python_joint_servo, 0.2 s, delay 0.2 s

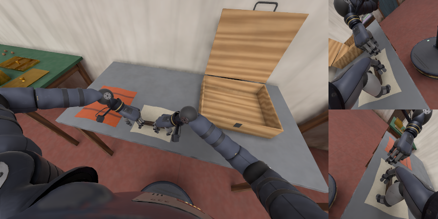R joints 38 12 -61 101 50 -72 -16, 404 103 867, 0 0 -100, 13 99 0, 39, tips 15 20 124, 24 74 125, 6 74 125, -10 40 66, -22 39 60. L joints 82 71 -112 107 118 -41 -72, 407 265 867, 1 -1 -100, -8 100 -1, 40, tips 15 -19 124, 24 -74 125, 6 -74 125, -10 -40 66, -21 -39 60. Torso joints 735. Base. Head 15 52. Camera 123 20 1440, 60 16 -79, 26 -97 0
right.servo_j([0.655, 0.205, -1.058, 1.761, 0.874, -1.253, -0.278])
right.gripper.move(0.039)
right.move_thumb(0.015, 0.020, 0.124)
right.move_index(0.024, 0.074, 0.125)
right.move_middle(0.006, 0.074, 0.125)
right.move_ring(-0.010, 0.040, 0.066)
right.move_little(-0.022, 0.039, 0.060)
left.servo_j([1.424, 1.244, -1.963, 1.876, 2.065, -0.717, -1.258])
left.gripper.move(0.040)
left.move_thumb(0.015, -0.019, 0.124)
left.move_index(0.024, -0.074, 0.125)
left.move_middle(0.006, -0.074, 0.125)
left.move_ring(-0.010, -0.040, 0.066)
left.move_little(-0.021, -0.039, 0.060)
torso.move(0.735)
base.move(0.000, 0.000, 0.000)
head.move(0.260, 0.907)

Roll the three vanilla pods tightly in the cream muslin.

right.servo_j([0.648, 0.210, -1.057, 1.759, 0.873, -1.241, -0.285])
right.move_thumb(0.015, 0.019, 0.124)
right.move_ring(-0.010, 0.039, 0.066)
left.servo_j([1.419, 1.241, -1.963, 1.872, 2.063, -0.713, -1.257])
left.move_ring(-0.010, -0.040, 0.065)
head.move(0.259, 0.905)
